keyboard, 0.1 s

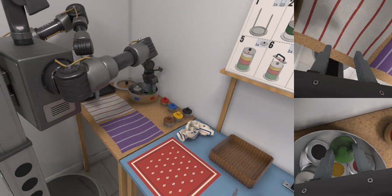R 64 560 1105, 21 96 16, 62 0 -79, 36. L -280 510 895, 5 100 7, 80 0 -60, 46. Base. Camera 1418, 2 49 87, 100 -5 0

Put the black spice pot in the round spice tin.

R> a1 r10 s2
